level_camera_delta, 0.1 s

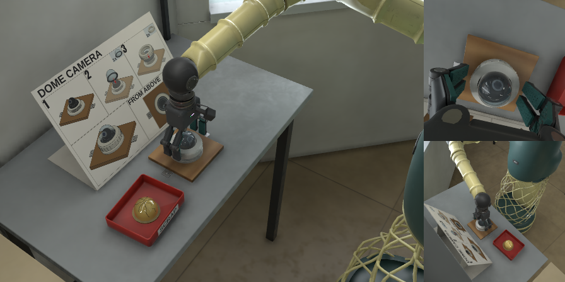R -84 971 914, 0 100 0, -57 0 -82, 102. Camera 1017, -1 73 69, 100 1 0

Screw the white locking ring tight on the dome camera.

R501500500500448500500
